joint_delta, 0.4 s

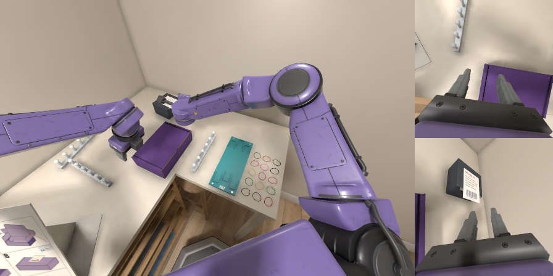R joints 117 13 46 86 28 59 22, 719 -91 155, 89 -8 -45, 39 -35 85, 32. L joints 126 29 57 107 68 95 87, 511 145 146, 25 27 -93, 72 -69 -1, 59. Torso joints 682. Base. Head -18 50. Camera 123 -24 593, 61 -20 -77, -31 -95 0

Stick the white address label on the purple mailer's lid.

R419582478443163246546497 B500500500 E500500
